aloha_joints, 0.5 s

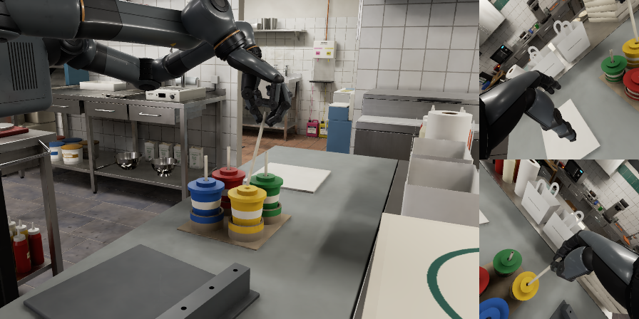R joints 93 27 -79 74 66 -65 59, 695 88 264, -1 0 -100, 97 24 -1, 5, tips 25 43 121, 25 61 124, 6 67 124, -13 40 67. L joints 24 66 -6 102 66 -76 12, 611 407 241, -1 -1 -100, -98 17 1, 92, tips 17 8 123, 29 -101 125, 6 -101 125, -13 -40 66. Torso joints 760. Camera 923 -662 392, -33 91 -26, 94 34 1
[0.417, 1.154, -0.099, 1.782, 1.143, -1.319, 0.201, 0.96, 0.017, 0.008, 0.123, 0.029, -0.101, 0.125, 0.006, -0.101, 0.125, -0.013, -0.040, 0.066, 1.616, 0.468, -1.380, 1.294, 1.146, -1.130, 1.038, 0.05, 0.025, 0.043, 0.121, 0.025, 0.061, 0.124, 0.006, 0.067, 0.124, -0.013, 0.040, 0.067, 0.760]

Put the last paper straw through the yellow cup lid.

[0.413, 1.152, -0.100, 1.783, 1.141, -1.315, 0.201, 0.96, 0.017, 0.008, 0.124, 0.028, -0.101, 0.125, 0.006, -0.101, 0.125, -0.013, -0.040, 0.066, 1.571, 0.486, -1.413, 1.356, 1.056, -1.093, 1.120, 0.00, 0.025, 0.050, 0.118, 0.025, 0.056, 0.122, 0.006, 0.067, 0.124, -0.013, 0.040, 0.066, 0.763]
